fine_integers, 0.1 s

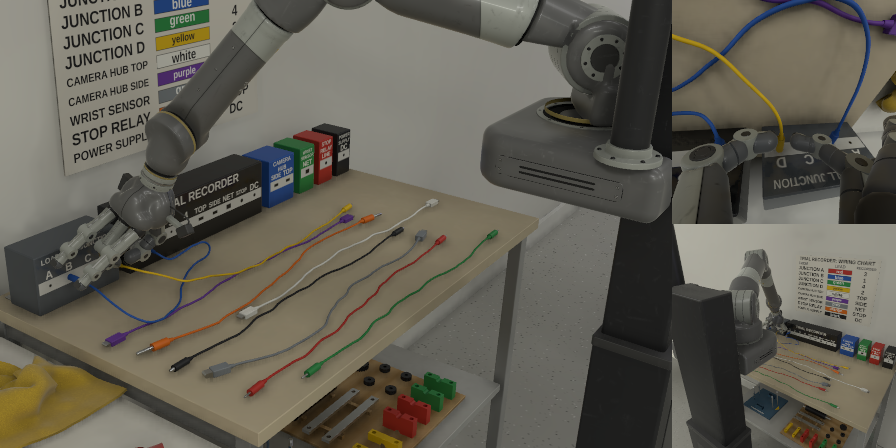R 733 368 57, 37 18 -91, -6 98 18, 14, tips 0 -20 158, 30 124 157, 0 18 160, -30 124 157. Base. Camera -388 1323 761, 52 -76 -40, -82 -58 3
73266,36796,5675,-345,27489,2590,1427,0,-1997,15769,3035,12422,15710,0,1760,15990,-3034,12427,15664,0,0,0

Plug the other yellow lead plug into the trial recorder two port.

71677,35192,7299,306,27476,2393,1980,0,-2301,15769,3034,12443,15690,0,2059,15990,-3034,12439,15651,4,0,-2
